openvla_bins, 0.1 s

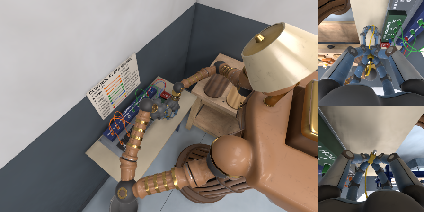R 69 94 1316, -27 82 51, 22 56 -80, 11, tips 0 -18 176, 14 7 174, 1 13 174, -16 -6 175. L 17 33 1095, 28 12 95, -93 29 24, 9, tips 0 14 177, 15 0 178, 2 -15 177, -14 0 177. Base. Camera 1221, -1 -54 -84

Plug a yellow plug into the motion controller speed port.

128 130 131 128 128 128 0 128 128 128 128 128 128 128 128 128 128 128 128 129 124 124 128 128 128 0 128 128 128 128 128 128 128 128 128 128 128 128 128 128 128
